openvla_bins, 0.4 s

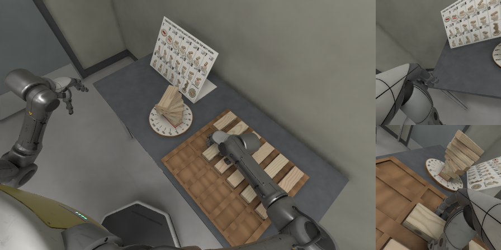R 130 114 910, -1 52 86, -66 -65 39, 46, tips 13 19 134, 26 82 136, 7 82 135, -11 43 71. L -462 -105 805, -1 52 85, -11 85 -52, 104, tips 9 10 133, 25 -112 135, 6 -113 135, -11 -113 131. Base. Camera 1587, 1 -52 -86

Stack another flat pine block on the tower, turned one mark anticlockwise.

120 90 92 128 119 113 72 129 139 124 128 120 125 128 121 126 128 128 125 128 128 128 128 128 128 255 128 128 128 128 128 128 128 128 128 128 128 128 128 128 128
